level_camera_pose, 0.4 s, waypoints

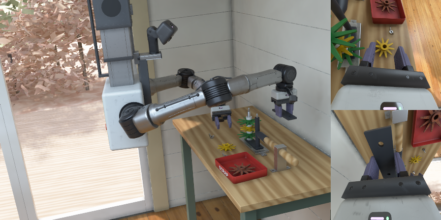R 448 635 1631, 0 100 0, -97 0 -25, 39. L 218 759 1861, 7 47 -88, -100 0 -8, 48. Base. Camera 868, -3 33 94, 100 10 0
R612659658500600500403500475039 L554690715507547412400500492048 B500500500

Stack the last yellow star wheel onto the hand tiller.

R612659658500600500403500475029 L555707701507547412400500492048
